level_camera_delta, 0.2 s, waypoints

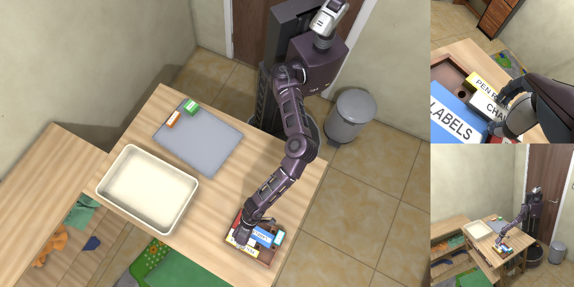R 28 1283 116, 0 100 1, -49 1 -87, 36, tips 12 15 104, 20 63 105, 5 64 105, -9 34 54, -18 33 49. Base. Camera 2148, -6 92 38, 100 7 0

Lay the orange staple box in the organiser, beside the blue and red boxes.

R500483501500500500499t500500500i500500500m500500500r500500501l500500501 B500500500
